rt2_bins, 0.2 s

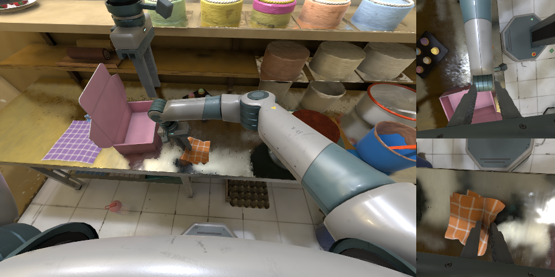R 525 130 26, 0 -28 -96, 5 96 -28, 20. L 515 190 383, 0 0 -100, -100 0 0, 40. Base. Head 3 54. Camera 129 6 671, 58 3 -81, 5 -100 0

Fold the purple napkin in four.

0 127 132 129 144 127 128 196 128 128 128 128 128 128 175 128 128 128 128 128
